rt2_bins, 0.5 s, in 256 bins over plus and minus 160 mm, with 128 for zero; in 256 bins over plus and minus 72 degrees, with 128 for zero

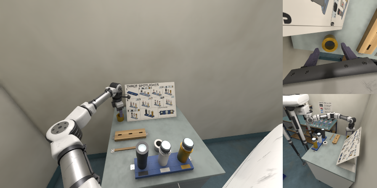R 832 -171 970, 0 0 -100, -100 -1 0, 71. Base. Camera 249 -44 1485, 75 -42 -51, -49 -87 0

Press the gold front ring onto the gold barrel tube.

0 129 128 109 128 128 128 89 128 128 128
